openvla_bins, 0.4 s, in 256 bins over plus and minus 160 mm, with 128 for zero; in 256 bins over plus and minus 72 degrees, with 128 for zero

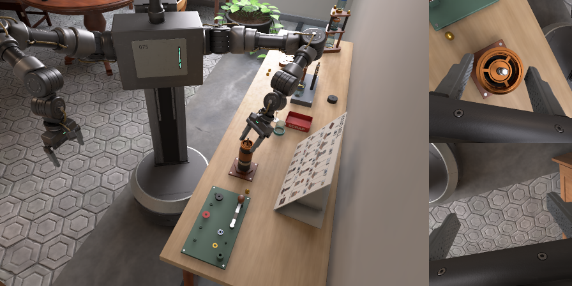R -523 34 1082, -3 71 70, -41 63 -66, 110. L 138 2 1249, -46 78 43, -49 -63 61, 66. Base. Camera 1764, 3 -71 -70

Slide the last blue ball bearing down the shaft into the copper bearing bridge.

128 128 128 128 128 128 255 126 115 102 128 127 127 153 128 128 128
